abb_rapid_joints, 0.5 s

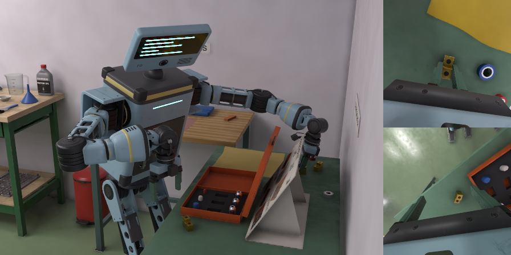R joints 97 60 -79 126 88 -95 66, 378 -258 1007, -1 0 -100, 0 100 0, 110. L joints 94 52 -88 57 98 -90 38, 518 466 911, -21 -16 -96, -56 83 -2, 22. Torso joints 479. Base. Camera 1430 -1284 1739, -64 70 -32, 74 67 0
T_ROB_R: MoveAbsJ [96.7,59.8,-79.4,126.1,87.6,-94.6,65.7], vmax, fine, tool0;
T_ROB_R: g_MoveTo 110.0;
T_ROB_L: MoveAbsJ [94.2,51.8,-88.4,56.7,98.2,-90.5,37.8], vmax, fine, tool0;
T_ROB_L: g_MoveTo 22.0;
Set_torso [478.7];
Set_base [0.0,0.0,0.0];

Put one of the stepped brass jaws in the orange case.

T_ROB_R: MoveAbsJ [96.7,60.0,-79.4,126.3,87.6,-94.6,65.7], vmax, fine, tool0;
T_ROB_L: MoveAbsJ [96.3,56.3,-87.8,66.3,96.9,-91.7,42.9], vmax, fine, tool0;
T_ROB_L: g_MoveTo 13.0;
Set_base [-0.1,-0.1,0.0];
